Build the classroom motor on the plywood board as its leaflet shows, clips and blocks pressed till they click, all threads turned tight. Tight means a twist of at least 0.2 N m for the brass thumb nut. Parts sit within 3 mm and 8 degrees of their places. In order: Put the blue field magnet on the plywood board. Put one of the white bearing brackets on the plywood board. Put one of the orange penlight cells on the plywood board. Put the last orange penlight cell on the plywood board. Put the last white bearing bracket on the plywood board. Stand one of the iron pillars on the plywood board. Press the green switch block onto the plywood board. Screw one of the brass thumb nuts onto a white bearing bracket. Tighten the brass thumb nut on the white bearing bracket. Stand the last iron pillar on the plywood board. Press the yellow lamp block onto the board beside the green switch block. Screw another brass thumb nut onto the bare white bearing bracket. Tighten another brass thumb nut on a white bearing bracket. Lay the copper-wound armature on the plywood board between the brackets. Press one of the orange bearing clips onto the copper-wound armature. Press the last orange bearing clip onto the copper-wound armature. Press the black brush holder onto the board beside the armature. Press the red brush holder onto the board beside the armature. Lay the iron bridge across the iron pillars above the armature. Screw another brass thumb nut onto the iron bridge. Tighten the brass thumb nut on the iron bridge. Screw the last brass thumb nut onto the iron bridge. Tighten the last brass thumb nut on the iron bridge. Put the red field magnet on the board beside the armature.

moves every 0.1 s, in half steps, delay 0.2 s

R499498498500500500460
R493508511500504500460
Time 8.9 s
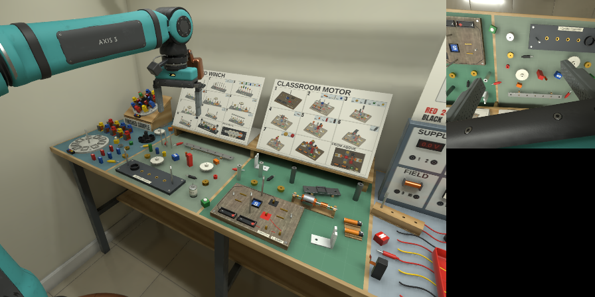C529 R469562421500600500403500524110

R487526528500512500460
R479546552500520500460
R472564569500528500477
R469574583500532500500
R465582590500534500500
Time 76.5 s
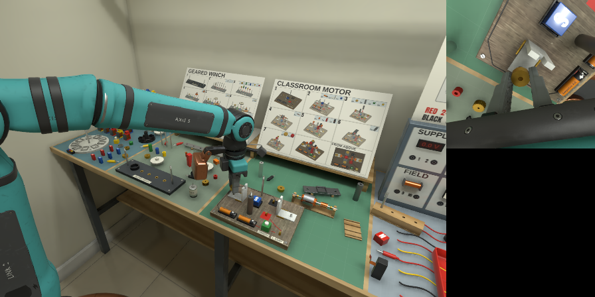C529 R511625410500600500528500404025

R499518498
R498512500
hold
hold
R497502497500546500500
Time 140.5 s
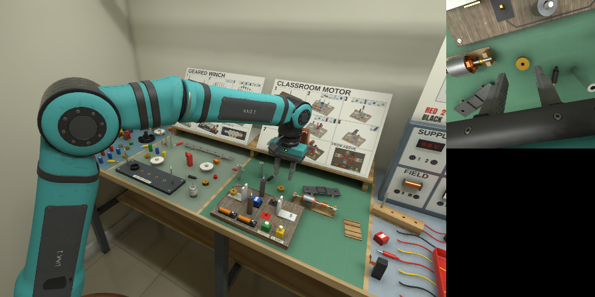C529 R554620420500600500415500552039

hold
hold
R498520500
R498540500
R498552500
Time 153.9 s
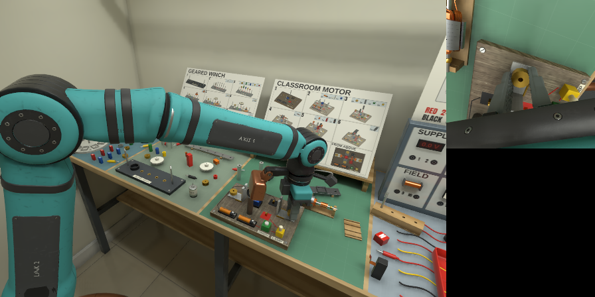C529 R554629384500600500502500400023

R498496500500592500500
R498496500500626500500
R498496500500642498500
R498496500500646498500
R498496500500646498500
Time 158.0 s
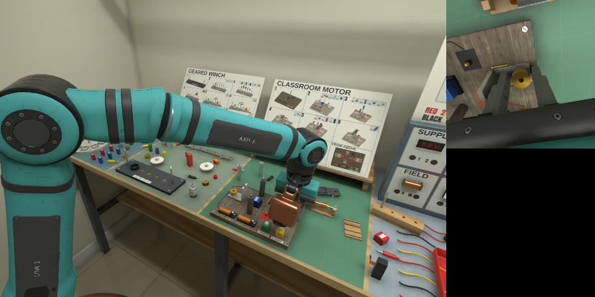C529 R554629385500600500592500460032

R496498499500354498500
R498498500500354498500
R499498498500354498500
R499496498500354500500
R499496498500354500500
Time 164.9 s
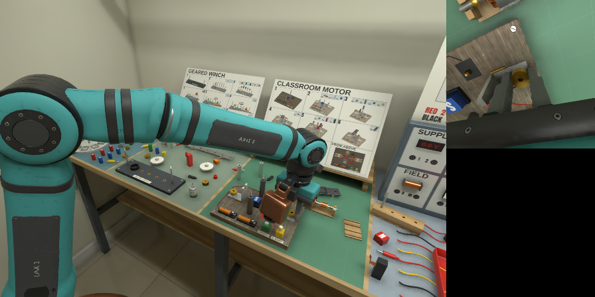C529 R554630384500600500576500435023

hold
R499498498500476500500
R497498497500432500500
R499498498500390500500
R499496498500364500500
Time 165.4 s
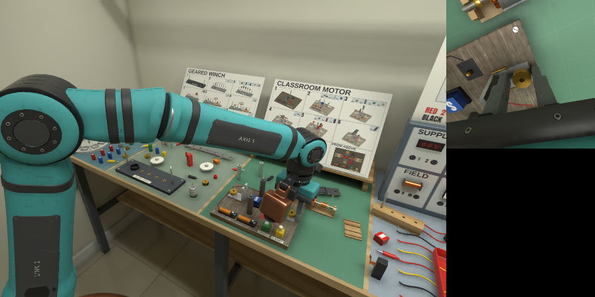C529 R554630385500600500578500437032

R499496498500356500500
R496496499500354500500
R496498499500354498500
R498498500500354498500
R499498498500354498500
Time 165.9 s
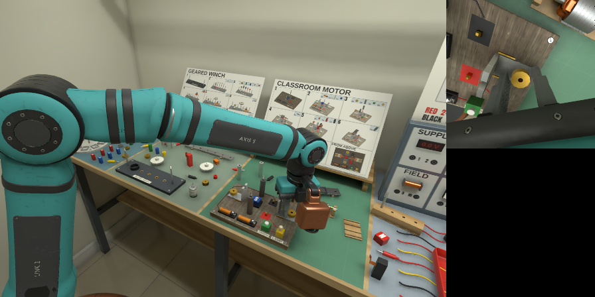C529 R554630385499600500598501521032

R499496498500354500500
R499496498500354500500
R498496500500354500500
R498496500502354500500
R498496500502354500500
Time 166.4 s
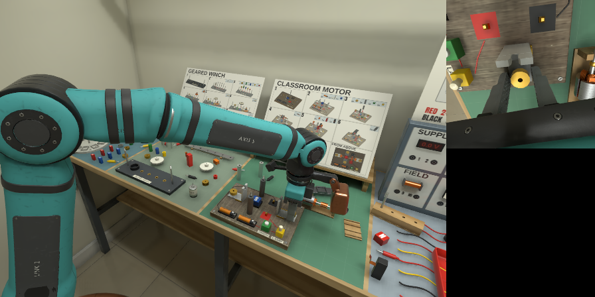C529 R554630384500600499531501595032

R499498498502354500500
R499498498502354499500
R498498500500356498500
R498496500500356500500
R498496500500354500500
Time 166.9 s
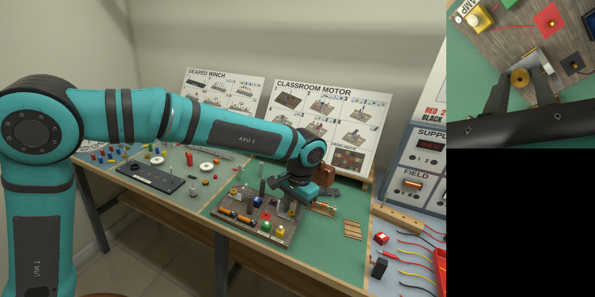C529 R554630385500600500433500574032

R499496498500354500500
R499498498502354500500
R496496499500354500500
R498498500500354500500
R498496500500354500500
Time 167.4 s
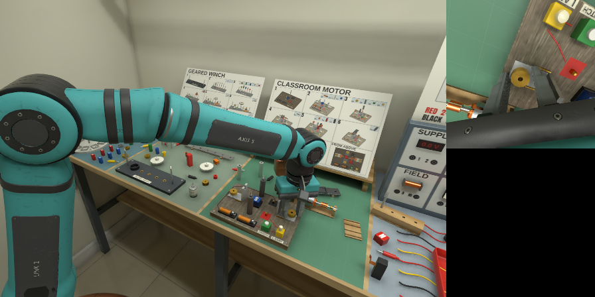C529 R554630384500600500402501480032

R499498498500354500500
R499498498500354500500
R498498500498380500500
R498496500498424500500
hold
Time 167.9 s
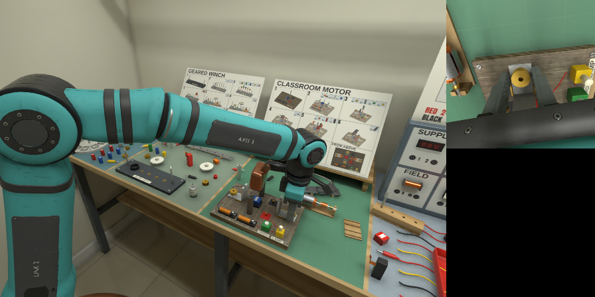C529 R554630384500600501469501405032

hold
hold
hold
R498498500500500500468
hold
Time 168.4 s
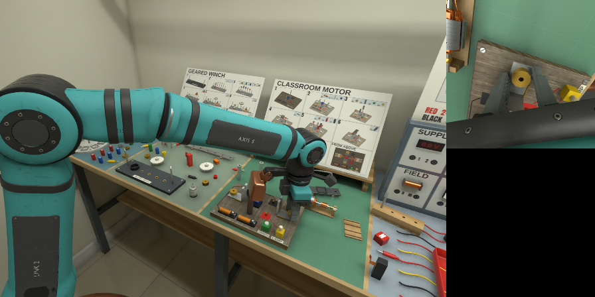C529 R554630385500600500502500400032

hold
hold
R498498500500508500500
R498498500500548500500
R498498500502592500500
R498498500502626500500
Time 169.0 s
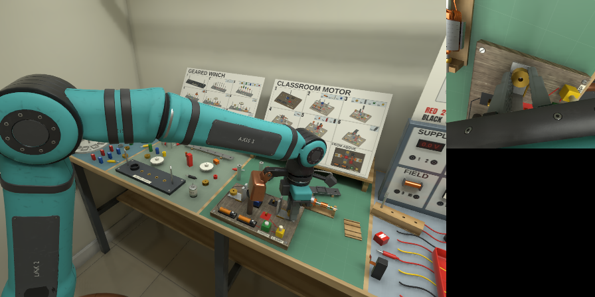C529 R554630384500600500501500400023

R498498500502640500500
R498498500502644500500
R498498500500646500500
R498498500500646500500
R498498500500646500500
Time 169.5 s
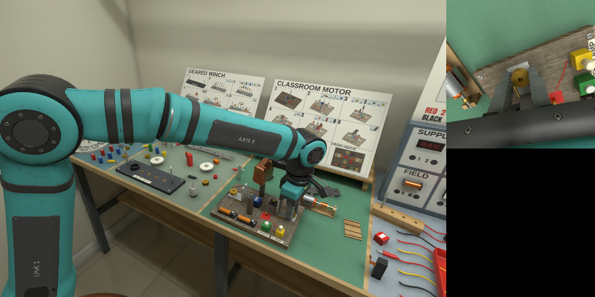C529 R554630384500600500429500430023

R498498500500646500500
R498498500500646500500
R498498500500646498500
R498498500500646498500
R498498500500646498500
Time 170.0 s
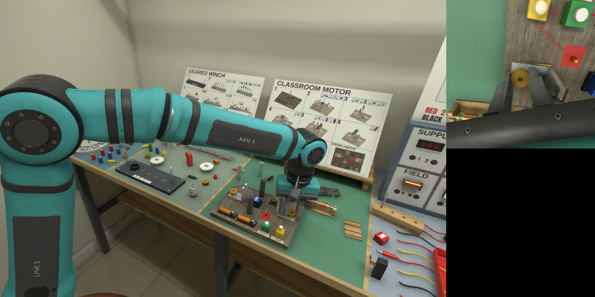C529 R554630384500600500404500527023

R498498500500646500500
R498498500500646500500
R498498500500646500500
R498498500500646500500
R498498500500646500500
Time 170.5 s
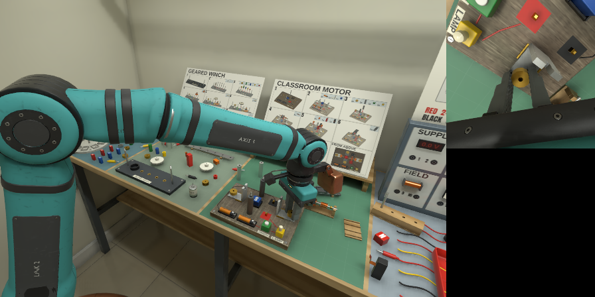C529 R554630384500600500465500594023

R498498501500646500500
R498498501500646500500
R498498501500646500500
R498498501500644500500
R498498501500644500500
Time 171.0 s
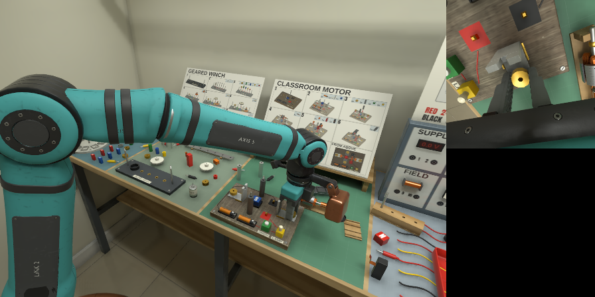C529 R554630384500600500564500577023

R498498501500646500500
R498498501500646500500
R498498501500638500500
R498498501500600500500
hold
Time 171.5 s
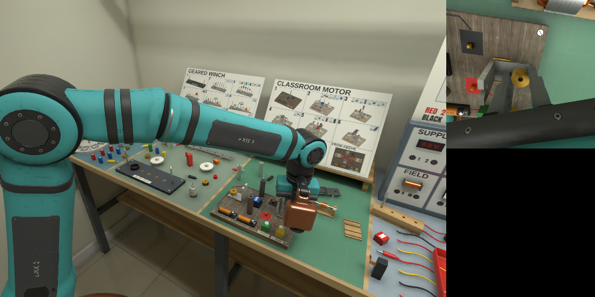C529 R554630384500600500596500473023

hold
hold
hold
hold
R498498501500500500510
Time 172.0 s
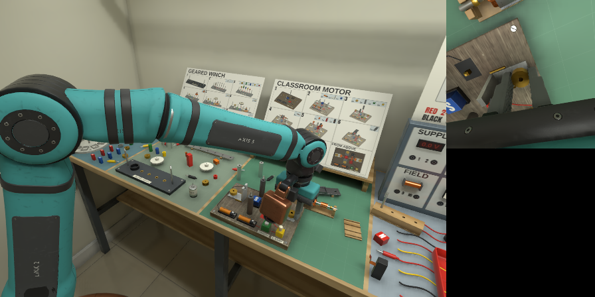C529 R554630384500600500576500435023

R498498501500500500509
hold
hold
R499496498500474500500
R499496498500430500500
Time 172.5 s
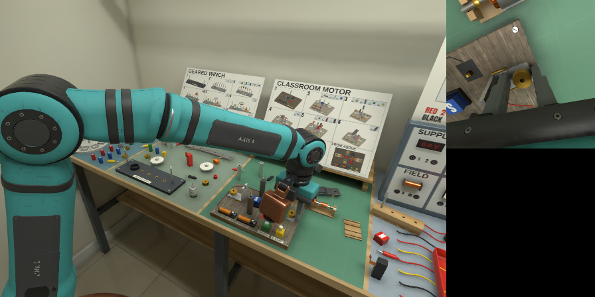C529 R554630385500600500576500435032

R499496498500388500500
R499496498500364500500
R498496500500356500500
R498496500500354500500
R496498499500354500500
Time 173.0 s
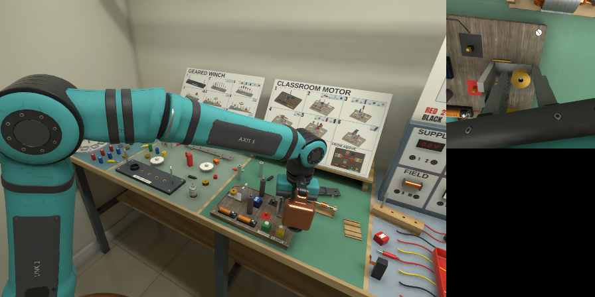C529 R554630385500600500598500480032

R497498497500354500500
R497498497500354498500
R498496500500354498500
R498496500500354498500
R498496500500356500500
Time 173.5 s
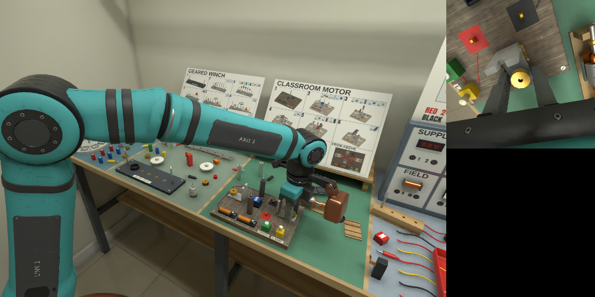C529 R554630384500600499559501581032

R499496498500356500500
R499496498502354500500
R499498498502354500500
R498498500502354500500
R498498500500354500500
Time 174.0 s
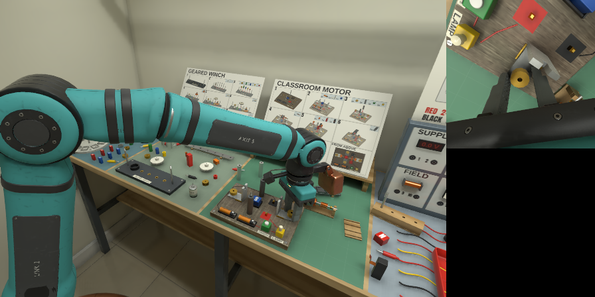C529 R554630385500600500460500591032

R498496500500354500500
R499496498500354500500
R499496498502354500500
R499498498502356500500
R498498500500356500500
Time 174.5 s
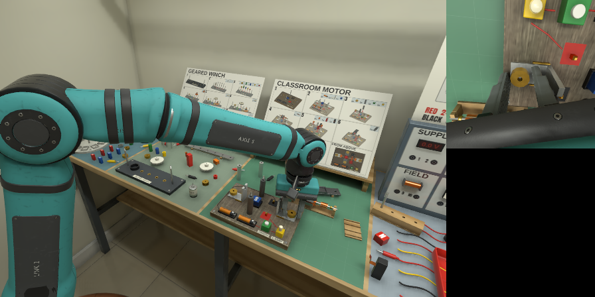C529 R554630385500600500401500511032

R498498500500354500500
R498496500500354500500
R498496500500354500500
R498496500500354500500
R498498500500380500500
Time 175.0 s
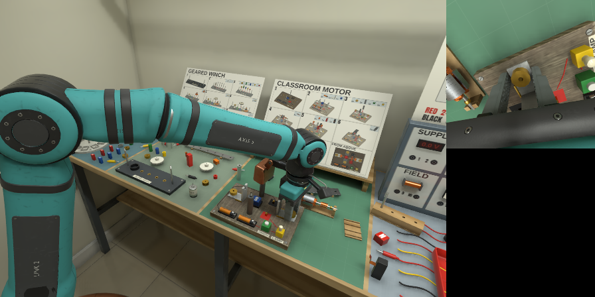C529 R554630385500600500441500419032

R498498500500424500500
hold
R499496498498490500500
hold
hold
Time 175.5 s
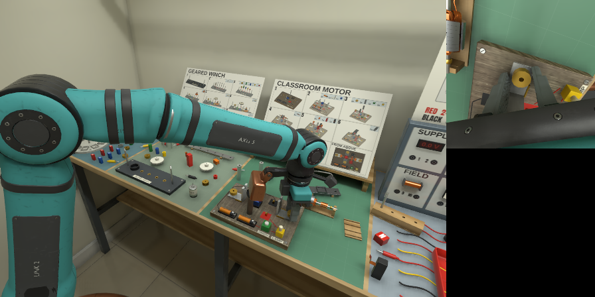C529 R554630385500600501501501400032

R496498499500500500468
hold
hold
hold
R498496500500508500500
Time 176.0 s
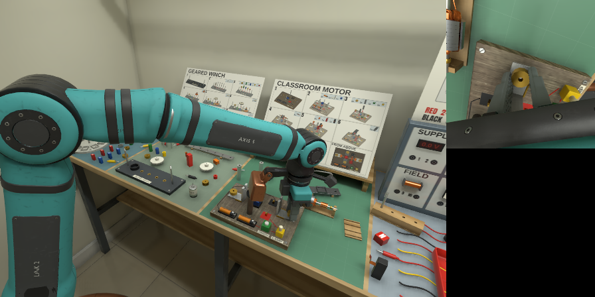C529 R554630384500600500502500400023

R498496500500546500500
R498496500500592500500
R498496500500626500500
R498496500500642500500
R498496500500644500500
R498496500500646500500
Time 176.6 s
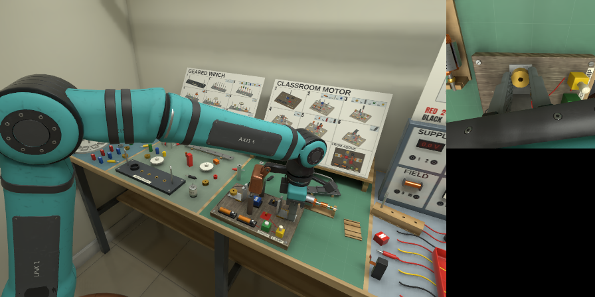C529 R554630384500600500462500407023

R498496500500646500500
R498496500500646500500
R498496500500646500500
R498496500500646500500
R498496500500646500500
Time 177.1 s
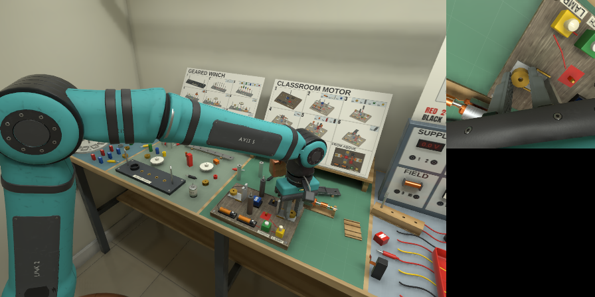C529 R554630384500600500401500486023

R498496500500646500500
R498496500500646500500
R498496500500646500500
R498496500500646500500
R498496500500644500500
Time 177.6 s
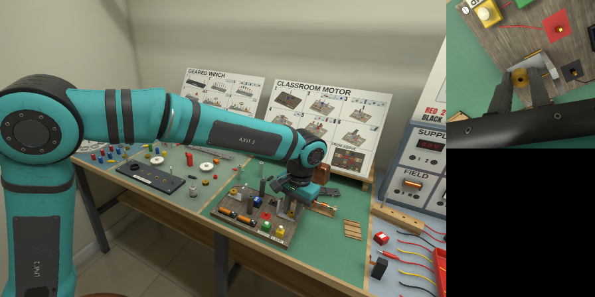C529 R554630384500600500438500579023

R498496500500644500500
R498496500500646500500
R498496501500646500500
R498496501500648500500
R498496501500648500500
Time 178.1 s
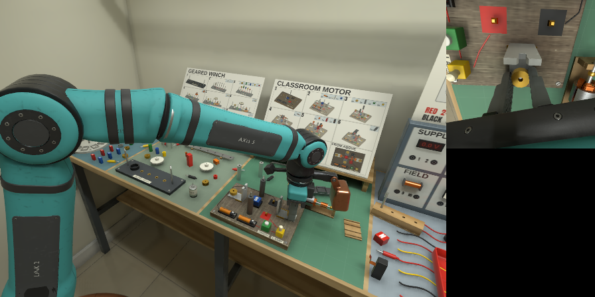C529 R554630384500600500536500593023

R498496500500650500500
R498496500500650500500
R499496498500648500500
R499498498500648502500
R497498497500640502500
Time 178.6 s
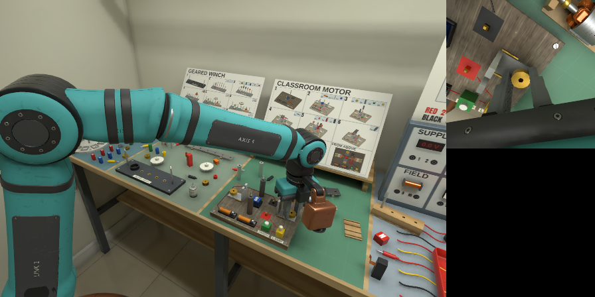C529 R554630385500600500599500516024

R496498499500602502500
R496498499500556500500
hold
hold
hold
